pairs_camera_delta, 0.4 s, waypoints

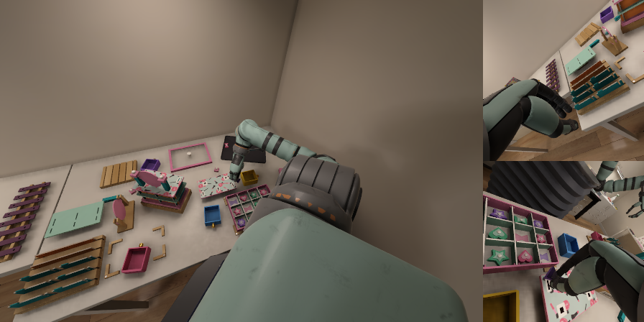R -22 72 678, -5 66 75, -47 64 -61, 0, tips 13 30 105, 14 48 105, 5 37 58. L -489 334 261, -6 66 75, 59 62 -51, 14, tips 13 -26 105, 17 -52 106, 3 -52 106. Base. Head -59 46. Camera 637, 5 -66 -75

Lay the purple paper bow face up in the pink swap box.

R: position x=-5 y=+31 z=-28 rotation rx=+1.4 ry=-17.4 rz=-19.5 thumb thumb_x=+1 thumb_y=+6 thumb_z=-1 index index_x=+1 index_y=-6 index_z=-2 middle middle_x=+0 middle_y=+0 middle_z=+1 | L: position x=+0 y=+0 z=+0 grip=+1 thumb thumb_x=+0 thumb_y=+0 thumb_z=+0 index index_x=+0 index_y=-1 index_z=+0 | base forward=+0 left=+0 turn_left=+0.0 | head pan=+0.1 tilt=+0.0
